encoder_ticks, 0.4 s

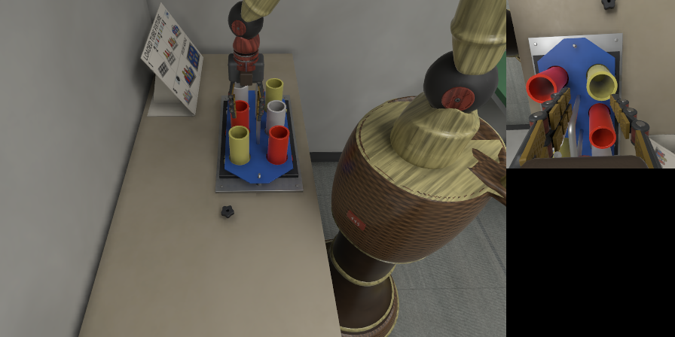R joints 60 7 38 102 -1 33 -114, 270 -416 246, 0 -1 -100, 82 -57 0, 60. Torso joints 414. Base. Camera 700 206 895, -38 -51 -77, -81 59 1
2730,2124,2481,3209,2040,2420,746,60,414,0,0,2048

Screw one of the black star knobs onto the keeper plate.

2612,2164,2514,3199,2052,2354,821,60,414,0,0,2048
